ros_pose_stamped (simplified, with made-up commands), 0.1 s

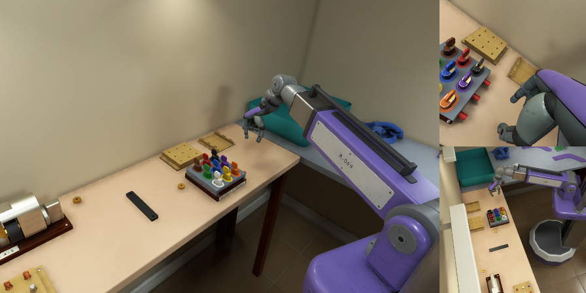R 648 63 148, -22 0 -98, 91 35 -21, 20, tips 15 20 122, 15 75 123, 7 36 86, -8 32 78, -18 32 70. Base. Camera -134 577 684, 76 -37 -54, -39 -92 8
pose: {position: {x: 0.6478, y: 0.0631, z: 0.1482}, orientation: {x: -0.565, y: -0.818, z: 0.063, w: 0.092}}
gripper: {position: 0.0205}
thumb: {thumb_x: 0.0152, thumb_y: 0.0201, thumb_z: 0.1220}
index: {index_x: 0.0155, index_y: 0.0753, index_z: 0.1227}
middle: {middle_x: 0.0067, middle_y: 0.0359, middle_z: 0.0863}
ring: {ring_x: -0.0083, ring_y: 0.0318, ring_z: 0.0782}
little: {little_x: -0.0179, little_y: 0.0320, little_z: 0.0702}
base: {forward: 0.0000, left: 0.0000, turn_left: 0.000}

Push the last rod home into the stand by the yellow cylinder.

finished: true
